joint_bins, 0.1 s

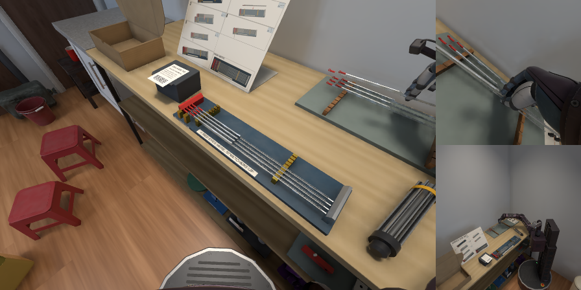R joints 120 67 -116 76 71 -72 54, 540 -496 851, 0 0 -100, 72 -69 0, 1, tips 13 31 104, 20 45 105, 6 45 105, -8 35 53, -18 33 48. Torso joints 432. Base. Head 2 52. Camera 126 -1 1146, 62 2 -79, 4 -100 0

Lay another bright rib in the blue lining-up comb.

133 129 123 145 125 123 142 0 128 128 128 128 128 128 128 128 128 128 128 128 128 128 128 128 128 128 128 128 128
